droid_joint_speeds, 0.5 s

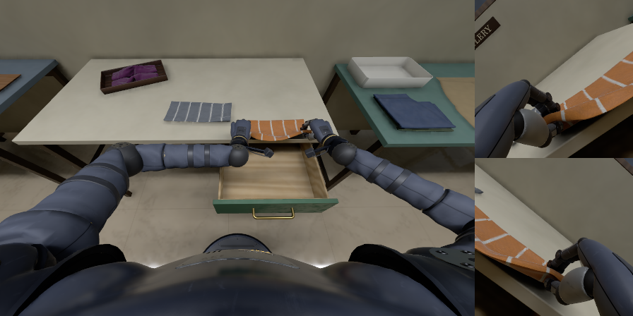R joints 25 63 -51 107 -10 -28 78, 588 -295 879, 53 9 -84, 83 14 54, 0, tips 17 41 123, 25 55 125, 9 54 124, -10 43 56, -22 42 51. L joints 59 17 -94 98 -12 -76 93, 585 -35 881, 54 -6 -84, -83 9 -54, 0, tips 15 -40 123, 24 -55 125, 5 -55 124, -10 -43 56, -22 -42 51. Torso joints 705. Base. Head 0 57. Camera 120 0 1402, 54 0 -84, 0 -100 0

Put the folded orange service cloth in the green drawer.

[0.54, 0.07, -0.31, 0.02, 0.81, -0.17, -0.51, 1.00, 0.000, 0.000, 0.000, 0.000, 0.000, 0.000, 0.000, 0.000, 0.000, 0.000, 0.000, 0.000, 0.000, 0.000, 0.000, 0.16, 0.00, 0.17, 0.02, 0.44, 0.00, -0.24, 1.00, 0.000, 0.000, 0.000, 0.000, 0.000, 0.000, 0.000, 0.000, 0.000, 0.000, 0.000, 0.000, 0.000, 0.000, 0.000, 0.001, 0.000, 0.000, 0.000, 0.00, 0.00]
